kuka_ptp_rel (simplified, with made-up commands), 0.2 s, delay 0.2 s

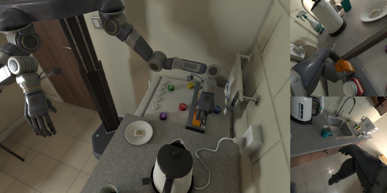R joints 52 63 -78 127 40 -98 59, 425 -158 302, 0 0 -100, 100 0 0, 96, tips 15 -12 123, 21 106 124, 4 106 125, -13 107 122, -28 104 102. L joints 54 50 -17 40 50 -85 -85, 507 514 120, 1 0 -100, -78 63 -1, 39, tips 22 -18 124, 23 -74 125, 5 -71 125, -10 -43 56, -22 -42 51. Torso joints 749. Base. Camera 910 113 791, -68 18 -71, 32 94 -7

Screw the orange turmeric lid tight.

R: PTP_REL {A1 -0.07, A2 0.01, A3 0.00, A4 -0.15, A5 -0.01, A6 0.06, A7 -0.04}
L: PTP_REL {A1 0.05, A2 0.09, A3 -0.03, A4 1.00, A5 -0.26, A6 -0.81, A7 0.85}
L: GRIP(43.3)
L: SET_thumb({thumb_x 0.2, thumb_y 1.5, thumb_z 0.1})
L: SET_index({index_x 0.0, index_y -1.5, index_z 0.1})
L: SET_middle({middle_x -0.1, middle_y -1.4, middle_z 0.1})
